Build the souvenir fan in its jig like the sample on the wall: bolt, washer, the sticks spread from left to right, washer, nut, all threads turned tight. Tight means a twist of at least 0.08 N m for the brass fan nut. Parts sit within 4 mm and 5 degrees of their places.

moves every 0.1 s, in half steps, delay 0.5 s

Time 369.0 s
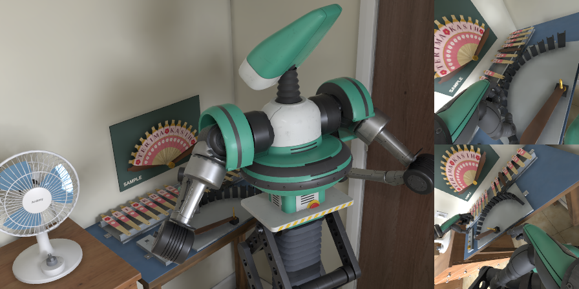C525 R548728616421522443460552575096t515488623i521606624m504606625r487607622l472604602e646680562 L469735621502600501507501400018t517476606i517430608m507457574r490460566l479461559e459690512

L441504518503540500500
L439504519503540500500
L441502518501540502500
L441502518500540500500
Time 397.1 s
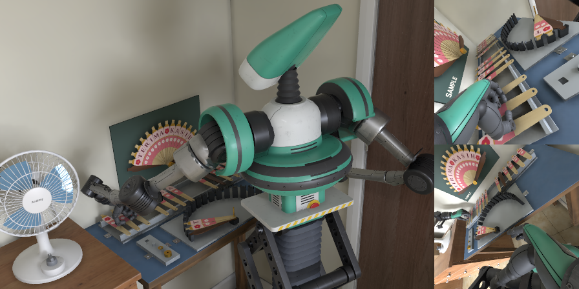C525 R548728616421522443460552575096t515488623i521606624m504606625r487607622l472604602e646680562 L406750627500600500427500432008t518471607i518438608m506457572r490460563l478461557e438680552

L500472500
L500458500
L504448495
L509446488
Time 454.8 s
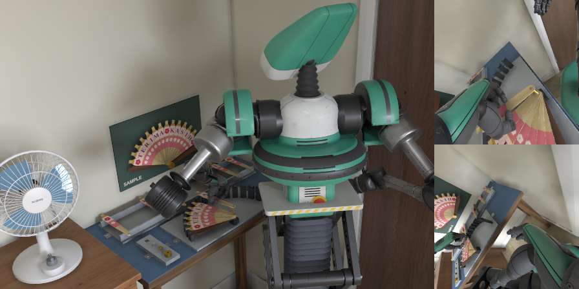C525 R581728623404522480494552585096t515488623i521606624m504606625r487607622l472604602e649680533 L492740637492599507431500428010t518472606i518438608m507456569r490459560l478460555e459674538

hold
L500508500
L500516500
L500522500
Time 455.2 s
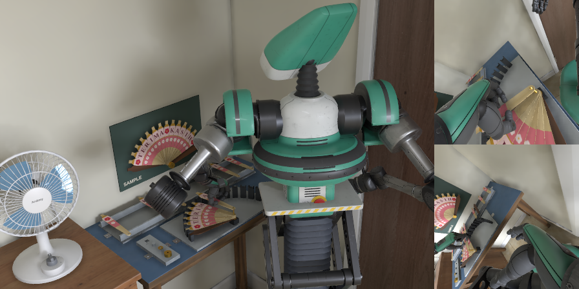C525 R581728622404522480494552585096t515488623i521606624m504606625r487607622l472604602e649680533 L492740637492599507431500428010t518472606i518438608m507456569r490459560l478460555e459674538

L500524500
L500520500498500499500
L498512499i500502499
Li500501500
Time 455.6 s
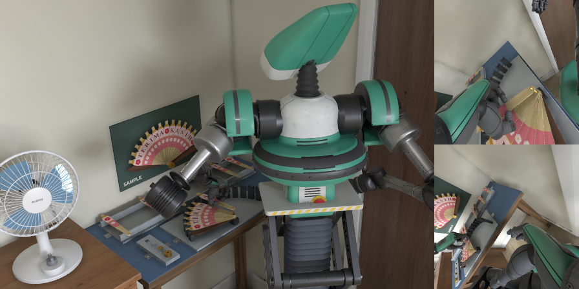C525 R581728622404522480494552585096t515488623i521606624m504606625r487607622l472604602e649680533 L492742637492599507431500428010t518473606i518438608m507456569r490459560l478460555e459674538

L500502500t500501500i500499500
Lt500502500i500498500
Lt500503500i500497500
Lt499505500i499492499m500500503r500500502l500500502
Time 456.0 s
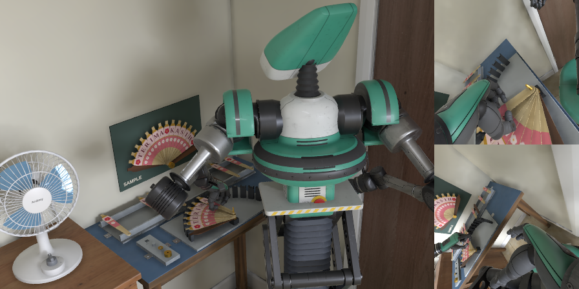C525 R581728623404522480494552585096t515488623i521606624m504606625r487607622l472604602e649680533 L492746637492599507431499428010t518473606i518438608m507456569r490459560l478460555e459675539

Lt499502500m500500504
Li499496500m500500504r500500502
Lm500500503r500500502l500500502
Lr500500502
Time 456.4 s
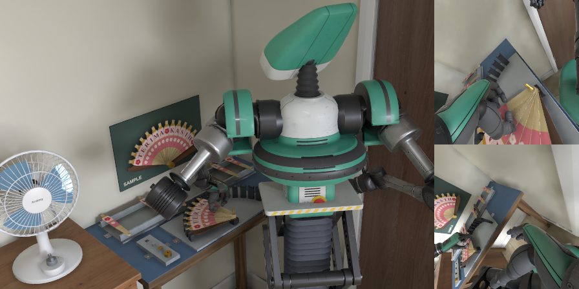C525 R581728622404522480494552585096t515488623i521606624m504606625r487607622l472604602e649680533 L492746637492599507431499428013t518474606i518436608m507456569r490459560l478460555e459675539

Lr500500502
Lr500500502l501501501
hold
L500500500
L500494500
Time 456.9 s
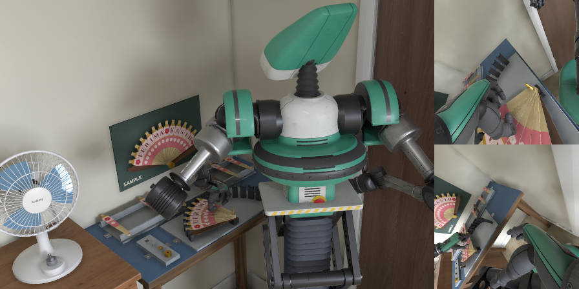C525 R581728623404522480494552585096t515488623i521606624m504606625r487607622l472604602e649680533 L492746637492599507431499428018t517477606i517430608m507457574r490459565l478460559e459675539

L500484500
L498470499
L492462498
L478460495e500482484
L458464489499500497500e520496475
L433476480e545514467
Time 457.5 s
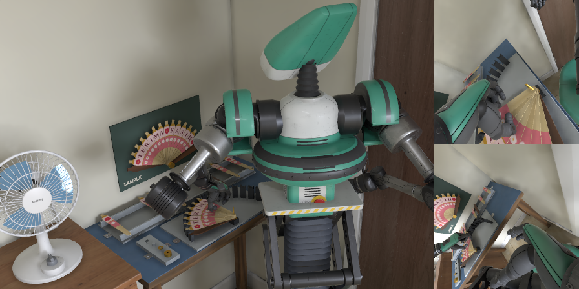C525 R581728623404522480494552585096t515488623i521606624m504606625r487607622l472604602e649680533 L492744637492599507431499428018t517477606i517430608m507457574r490459566l479461559e459675539

L415490472496502498500e558532472
L403498468496502498500e555540486
L397502467497502496500e531528496
L394506468497502496500e518526509
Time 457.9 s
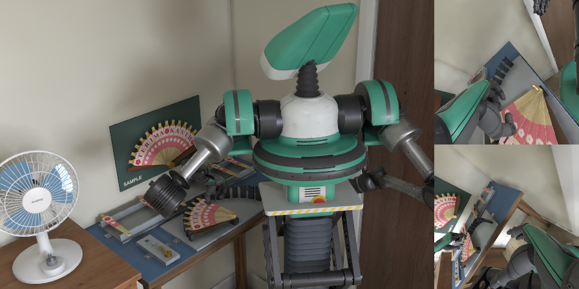C525 R581728623404522480494552585096t515488623i521606624m504606625r487607622l472604602e649680533 L488736636493600507431500428018t517477606i517430608m507457574r490459566l479461559e460672535

L392504469496504498500e500518516
L394504468496504498500e483506518
L394504468e470494518
L394504468496502498500
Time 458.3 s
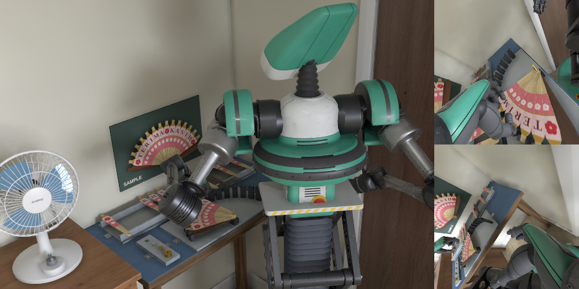C525 R582728622404522480494552585096t515488623i521606624m504606625r487607622l472604602e649680533 L469735630495600505430500428018t517477606i517430608m507457574r490459566l479461559e470679531

L394504468496502498500
L394504468496502498500
L394504468496502498500
L398506470
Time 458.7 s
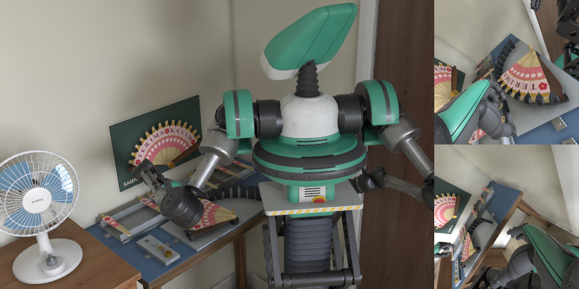C525 R581728623404522480494552585096t515488623i521606624m504606625r487607622l472604602e649680533 L444735623497600504428501430018t517477606i517430608m507457574r490459566l479461559e468680535

L402508475498502499500
L412520487497502501500
L427532501497502501500
L445540514
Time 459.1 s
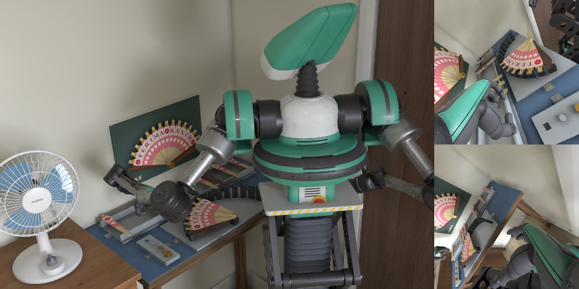C525 R581728622404522480494552585096t515488623i521606624m504606625r487607622l472604602e649680533 L424736618499600502427501431018t517477606i517430608m507457574r490459566l479461559e460678541

L460538524497500501500
L472530523
L480518521
L489510512
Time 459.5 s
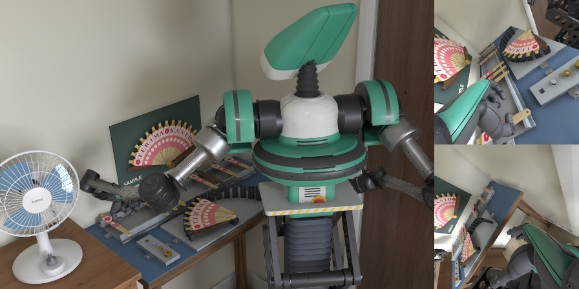C525 R581728622404522480494552585096t515488623i521606624m504606625r487607622l472604602e649680533 L406740615500600501426501432018t517477606i517430608m507457574r490459566l479461559e451676553

L493502508
hold
hold
L500502500
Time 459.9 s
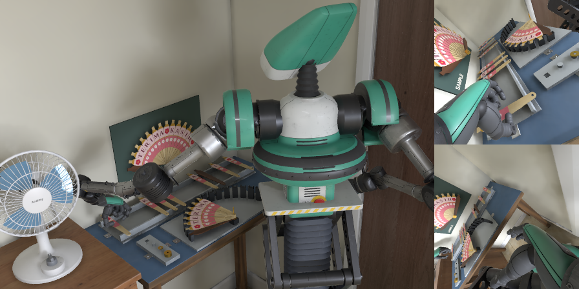C525 R581728623404522480494552585096t515488623i521606624m504606625r487607622l472604602e649680533 L399746620500600500427500432018t517477606i517430608m507457574r490459566l479461559e446676564

hold
hold
hold
L502504501
L503510499
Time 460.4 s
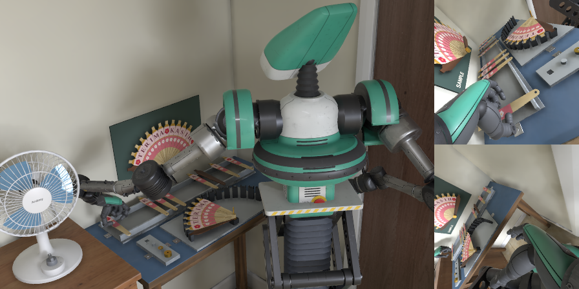C525 R581728622404522480494552585096t515488623i521606624m504606625r487607622l472604602e649680533 L398746621500600500427500432018t517477606i517430608m507457574r490459566l479461559e446675566

L504516497500502500500
L504520497
L503518499
L500514500
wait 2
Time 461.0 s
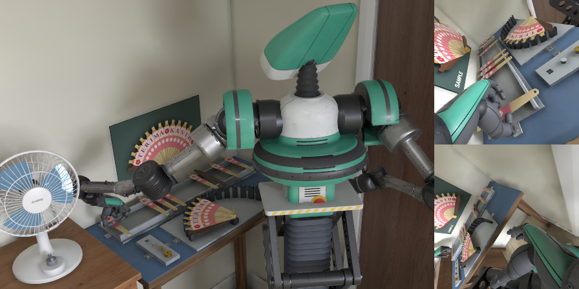C525 R581728623404522480494552585096t515488623i521606624m504606625r487607622l472604602e649680533 L398748620500600500426500432018t517477606i517430608m507457574r490459566l479461559e446676567

hold
Lt501495501i501505500
hold
Li501505500
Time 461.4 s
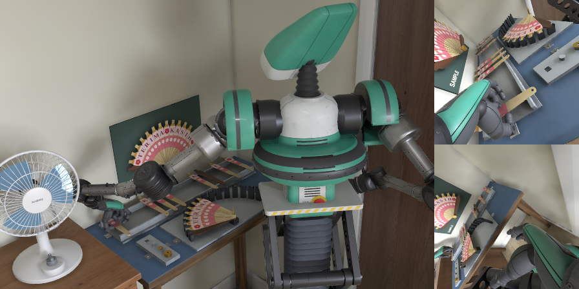C525 R581728623404522480494552585096t515488623i521606624m504606625r487607622l472604602e649680533 L398750620500600500426500433018t517477606i517430608m507457574r490459566l479461559e446677568

Li500505500
Lt500498500i500505500
Lt500498500i501505500
Lt499501499i500501499
Lt500499498i501502498m500500498r500500498l500500499
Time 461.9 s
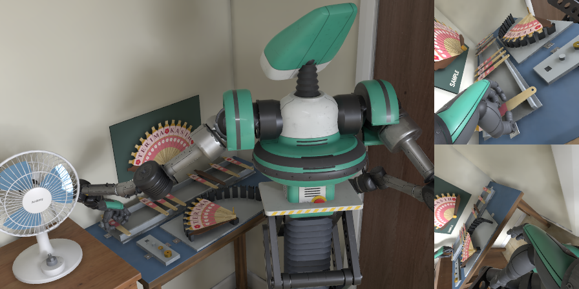C525 R581728623404522480494552585096t515488623i521606624m504606625r487607622l472604602e649680533 L398750620500600500426500433011t518472607i518435608m507457574r490459566l479461559e446677568

Li500502498m500500497r500500497l500500497
Lt500497499i500503499m500500497r500500497
Lm500500497r500500497l501499498
Lm500500497r500499498l501499498
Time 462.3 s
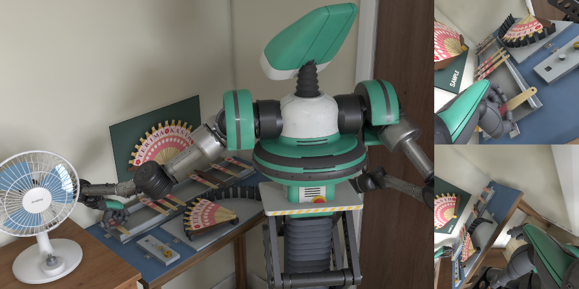C525 R582728623404522480494552585096t515488623i521606624m504606625r487607622l472604602e649680533 L398750620500600500426500433009t518472607i518438609m507457574r490459566l479461559e446677568

hold
L500498500
L500490500e496490491
L500476500
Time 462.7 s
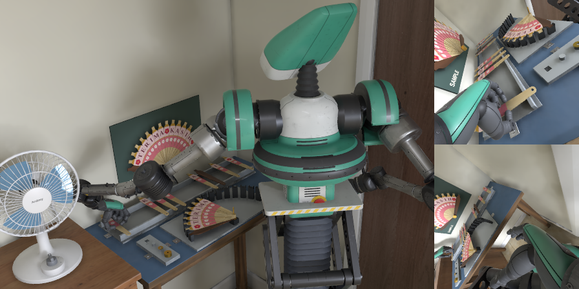C525 R581728622404522480494552585096t515488623i521606624m504606625r487607622l472604602e649680533 L398750620500600500426500433009t518471607i518438608m507456570r490459562l479460556e446677568

L500460500
L504448502
L512444504
L530450507
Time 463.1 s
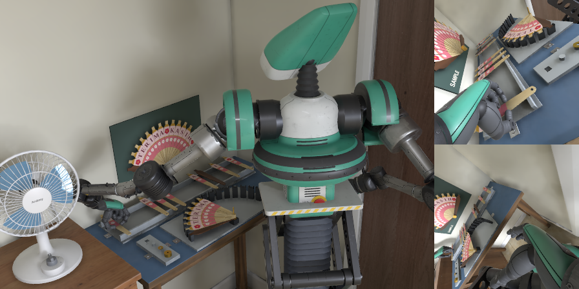C525 R581728623404522480494552585096t515488623i521606624m504606625r487607622l472604602e649680533 L398749620500600500426500433009t518471607i518438608m507456568r490459561l479459555e446676567

L553464511
L576480516501502498500
L593492521
L605498525500504500500e536516454
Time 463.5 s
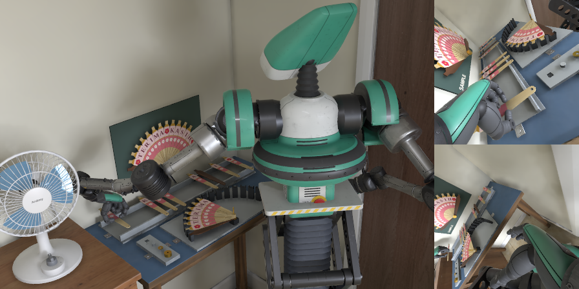C525 R581728622404522480494552585096t515488623i521606624m504606625r487607622l472604602e649680533 L400740621500600500426500433009t518471607i518438608m507456568r490459561l479459555e446673562

L611500526e534512457
L611502526501504498500
L611502526
L611502526501502498500
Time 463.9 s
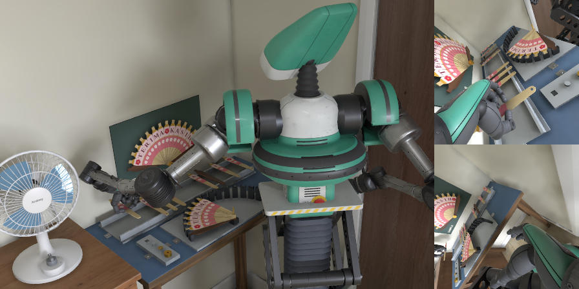C525 R581728622404522480494552585096t515488623i521606624m504606625r487607622l472604602e649680533 L414734623500600500425500434009t518471607i518438608m507456568r490459561l479459555e451676551

L611502526501502498500
L611502526501504498500
L609502525
L609502525500504500500e508504493
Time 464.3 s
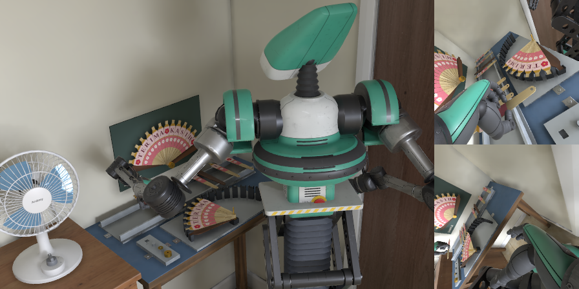C525 R581728622404522480494552585096t515488623i521606624m504606625r487607622l472604602e649680533 L437734628499600500424500435009t518471607i518438608m507456568r490459561l479459555e458679543

L609500525
L609502525501504498500
L608502524
L597504523501502498500i501505498
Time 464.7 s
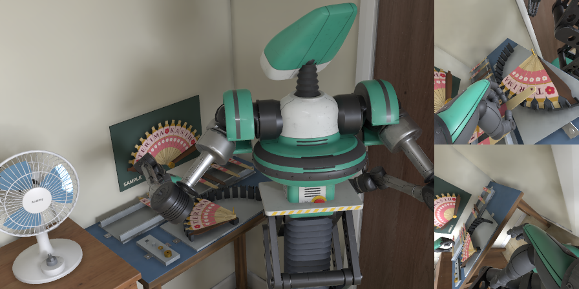C525 R581728623404522480494552585096t515488623i521606624m504606625r487607622l472604602e649680533 L460735633500600500422500437009t518471607i518438608m507456568r490459561l479459555e463681540

L579506518
L555508512500502500500
L530508507
L512506504
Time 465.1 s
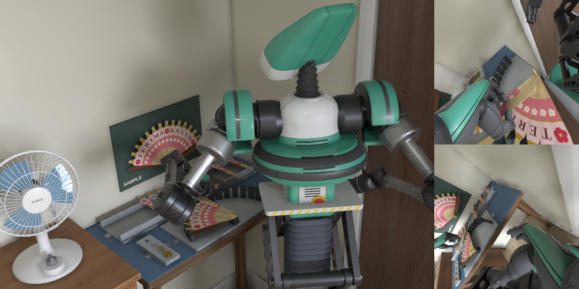C525 R581728623404522480494552585096t515488623i521606624m504606625r487607622l472604602e649680533 L483735637500600500421500439009t518471607i518438608m507456568r490459561l479459555e464683541

L504504502
hold
hold
hold
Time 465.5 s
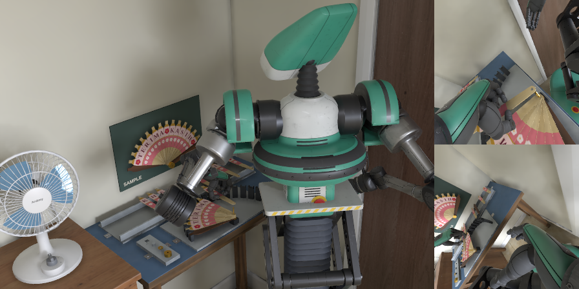C525 R582728623404522480494552585096t515488623i521606624m504606625r487607622l472604602e649680533 L496736640500600500420500440009t518471607i518438609m507456568r490459561l479459555e464685544

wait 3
L496502498500502500500
L496504495
L492508493502502501500
L491510495501504503500
L495512497
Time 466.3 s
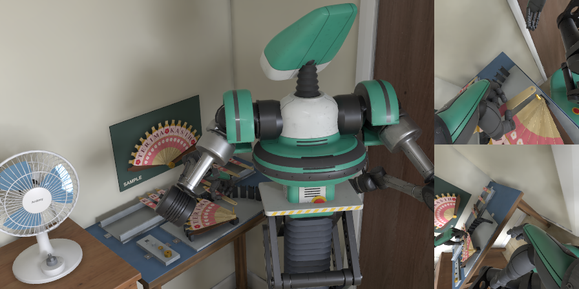C525 R581728623404522480494552585096t515488623i521606624m504606625r487607622l472604602e649680533 L496737640500600500420500440009t518471607i518438609m507456568r490459561l479459555e464686544

L498512499
L500512500
L500508500
L500504500
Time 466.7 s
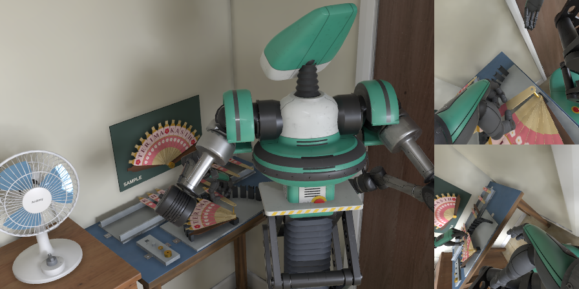C525 R581728622404522480494552585096t515488623i521606624m504606625r487607622l472604602e649680533 L495738639499600501419500441009t518471607i518438609m507456568r490459561l479459555e464685544

hold
hold
L500508500
L500514500
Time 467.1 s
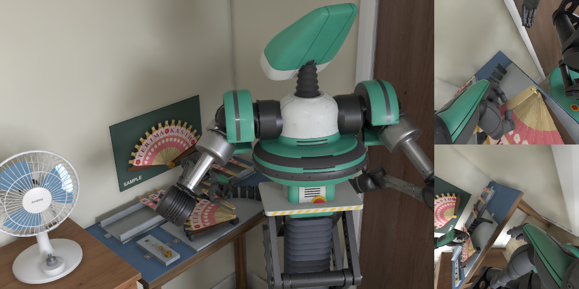C525 R581728623404522480494552585096t515488623i521606624m504606625r487607622l472604602e649680533 L494740639499600501419499442009t518471607i518438609m507456568r490459561l479459555e464685544

L500522500
L500524500
L500518500
L500510500t500499499i501504498
Lt500499500i500501500
